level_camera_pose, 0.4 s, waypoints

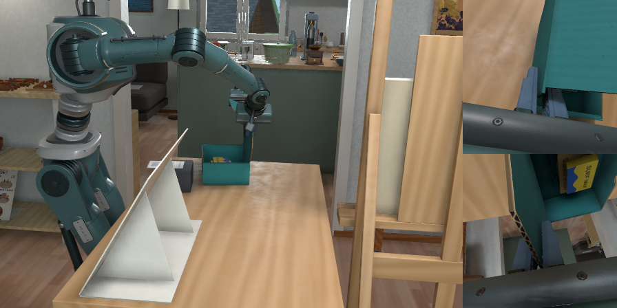R 73 413 1700, -6 77 64, -100 -3 -6, 8. L 58 411 1868, 2 71 -71, -100 -2 -5, 8. Base. Camera 590, 1 28 96, 100 -2 0
R518603675494577564400497494008 L514603717502571429400498495008 B500500500

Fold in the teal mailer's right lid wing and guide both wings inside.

R519603664495577564400497495016 L515603717503570429400498494006
